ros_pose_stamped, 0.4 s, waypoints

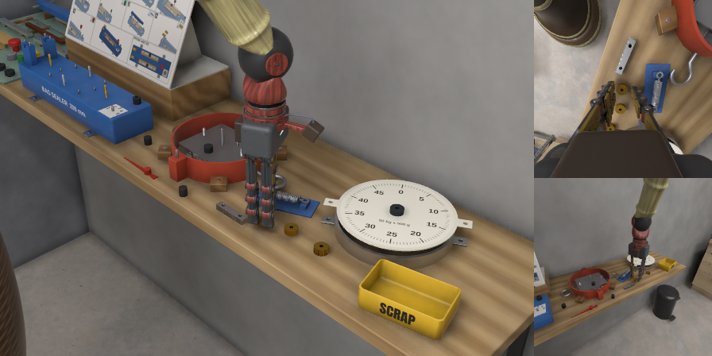R 543 -289 38, 0 0 -100, 96 27 0, 33. Camera -236 -845 723, 68 48 -55, 58 -82 0
pose: {position: {x: 0.5431, y: -0.2887, z: 0.0378}, orientation: {x: -0.602, y: -0.798, z: 0.000, w: 0.002}}
gripper: {position: 0.0326}

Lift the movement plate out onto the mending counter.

pose: {position: {x: 0.5527, y: -0.2662, z: 0.0909}, orientation: {x: -0.817, y: -0.577, z: 0.003, w: 0.000}}
gripper: {position: 0.0256}
